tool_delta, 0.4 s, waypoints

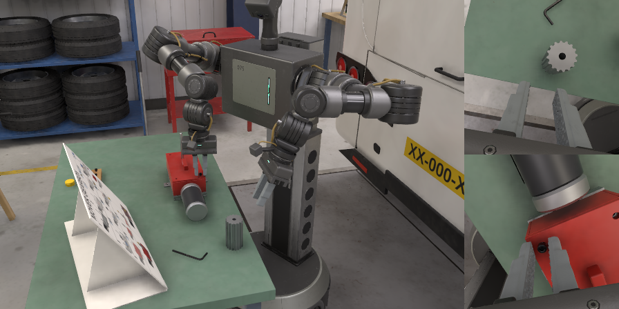R -110 701 1286, 0 100 0, -100 0 -4, 17. L 68 627 999, -41 91 -10, -24 0 97, 27. Base. Camera 1633, 0 45 90, 100 1 0

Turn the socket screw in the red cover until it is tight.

R500500500500500603484 L500501500500501500500 B500500500
